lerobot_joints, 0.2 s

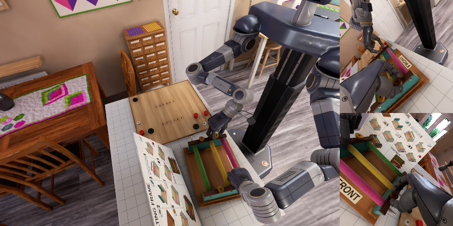R joints 2 70 -85 97 33 -102 94, 442 57 981, 0 0 -100, 99 -13 0, 20, tips 15 27 124, 24 62 125, 6 64 125, -10 42 56, -22 42 51. L joints 41 73 -66 48 97 -109 -108, 517 291 981, 1 0 -100, 47 88 0, 20, tips 17 -29 124, 24 -64 125, 6 -65 125, -10 -42 56, -22 -42 51. Torso joints 628. Base. Camera 805 379 1715, -25 -60 -76, -87 49 -10
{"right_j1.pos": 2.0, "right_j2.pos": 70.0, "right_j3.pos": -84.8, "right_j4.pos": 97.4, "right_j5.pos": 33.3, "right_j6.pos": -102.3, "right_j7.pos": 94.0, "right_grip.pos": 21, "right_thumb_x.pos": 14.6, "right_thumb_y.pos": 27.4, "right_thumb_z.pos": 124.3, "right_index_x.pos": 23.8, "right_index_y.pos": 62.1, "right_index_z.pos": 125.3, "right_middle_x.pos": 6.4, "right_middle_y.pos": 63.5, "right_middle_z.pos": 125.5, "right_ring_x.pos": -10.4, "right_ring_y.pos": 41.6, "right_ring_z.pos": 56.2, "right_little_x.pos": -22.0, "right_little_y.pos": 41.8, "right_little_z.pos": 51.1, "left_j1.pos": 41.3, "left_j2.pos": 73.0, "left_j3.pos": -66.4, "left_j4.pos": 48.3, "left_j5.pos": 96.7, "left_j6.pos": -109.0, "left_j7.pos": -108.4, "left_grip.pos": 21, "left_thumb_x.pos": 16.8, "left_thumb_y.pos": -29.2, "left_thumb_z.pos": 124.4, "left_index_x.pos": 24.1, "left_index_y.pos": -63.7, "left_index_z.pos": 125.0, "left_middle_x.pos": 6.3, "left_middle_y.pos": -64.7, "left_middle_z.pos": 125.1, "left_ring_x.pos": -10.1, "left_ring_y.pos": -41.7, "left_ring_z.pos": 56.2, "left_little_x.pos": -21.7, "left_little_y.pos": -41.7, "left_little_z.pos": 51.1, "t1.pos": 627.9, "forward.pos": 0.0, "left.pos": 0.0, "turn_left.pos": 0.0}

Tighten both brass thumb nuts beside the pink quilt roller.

{"right_j1.pos": 1.9, "right_j2.pos": 70.0, "right_j3.pos": -84.8, "right_j4.pos": 97.3, "right_j5.pos": 33.3, "right_j6.pos": -102.3, "right_j7.pos": 94.0, "right_grip.pos": 26, "right_thumb_x.pos": 14.7, "right_thumb_y.pos": 25.4, "right_thumb_z.pos": 124.3, "right_index_x.pos": 23.8, "right_index_y.pos": 66.1, "right_index_z.pos": 125.3, "right_middle_x.pos": 6.4, "right_middle_y.pos": 67.5, "right_middle_z.pos": 125.5, "right_ring_x.pos": -10.2, "right_ring_y.pos": 42.4, "right_ring_z.pos": 55.6, "right_little_x.pos": -21.9, "right_little_y.pos": 41.8, "right_little_z.pos": 52.0, "left_j1.pos": 41.0, "left_j2.pos": 73.2, "left_j3.pos": -66.4, "left_j4.pos": 48.1, "left_j5.pos": 96.6, "left_j6.pos": -109.2, "left_j7.pos": -108.1, "left_grip.pos": 26, "left_thumb_x.pos": 15.8, "left_thumb_y.pos": -26.2, "left_thumb_z.pos": 124.4, "left_index_x.pos": 24.1, "left_index_y.pos": -66.7, "left_index_z.pos": 125.0, "left_middle_x.pos": 6.3, "left_middle_y.pos": -67.7, "left_middle_z.pos": 125.1, "left_ring_x.pos": -9.7, "left_ring_y.pos": -41.1, "left_ring_z.pos": 56.2, "left_little_x.pos": -21.0, "left_little_y.pos": -41.2, "left_little_z.pos": 51.3, "t1.pos": 628.0, "forward.pos": -0.1, "left.pos": -0.1, "turn_left.pos": 0.0}
